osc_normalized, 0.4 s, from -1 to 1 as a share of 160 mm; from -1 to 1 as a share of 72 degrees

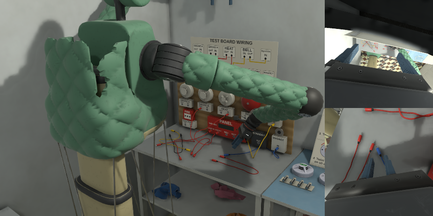R 644 -197 69, -32 48 -82, 83 56 0, 28. L 882 34 813, 0 0 -100, 0 -100 0, 110. Camera -862 -1030 921, 70 63 -34, 65 -76 -6

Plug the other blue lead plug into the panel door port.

[-0.094, 0.147, -0.243, -0.006, 0.002, 0.001, 0.49, 0.002, 0.001, -0.002, 0.000, 0.000, 0.000, -1.00]
